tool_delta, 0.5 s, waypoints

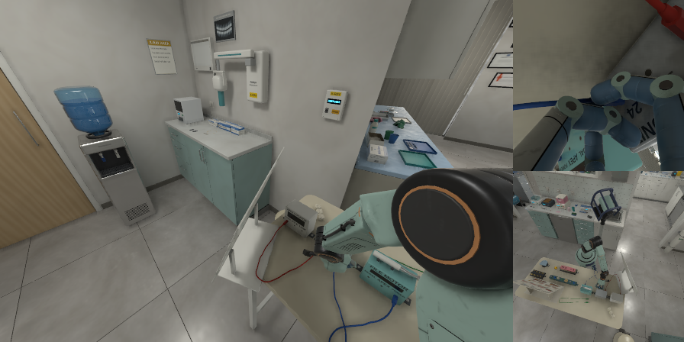R 305 634 365, 42 87 27, 62 -49 62, 14, tips 0 29 102, 7 -3 126, -9 -1 127. Base. Camera 1521, 0 52 85, 100 0 0

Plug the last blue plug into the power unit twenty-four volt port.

R500499497500500500495t500484517i507509507m495508506 B500500500
